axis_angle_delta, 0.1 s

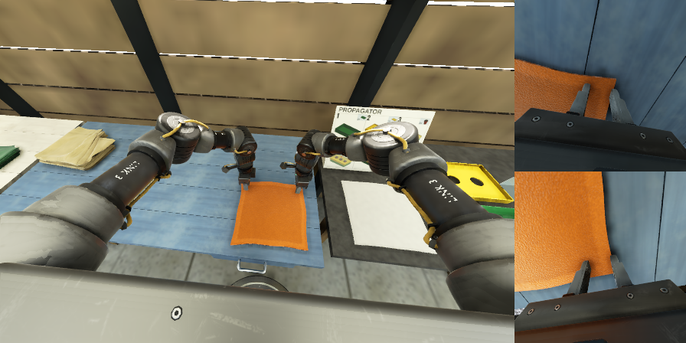R 587 -147 816, 0 0 -100, 100 1 0, 37. L 584 100 815, 0 0 -100, 100 1 0, 36. Base. Head 5 52. Camera 122 7 1512, 61 5 -79, 9 -100 0

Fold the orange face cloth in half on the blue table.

right position: -0.1 0.0 -0.4; rotation: -0.08 1.00 0.03 0.5; gripper: 3.0
left position: -0.1 0.0 -0.4; rotation: -0.02 1.00 -0.04 0.2; gripper: 2.9
base: 0.0 0.0 0.0
